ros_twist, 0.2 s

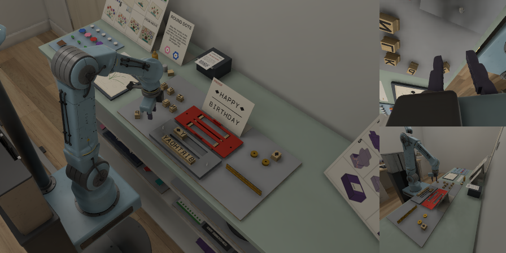R 392 50 83, 1 0 -100, -84 -54 -1, 34. Camera -190 -774 1087, 46 49 -74, 73 -68 0

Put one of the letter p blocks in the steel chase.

twist: {linear: {x: -0.061, y: 0.214, z: -0.013}, angular: {x: -0.01, y: -0.01, z: 0.80}}
gripper: {position: 0.034}
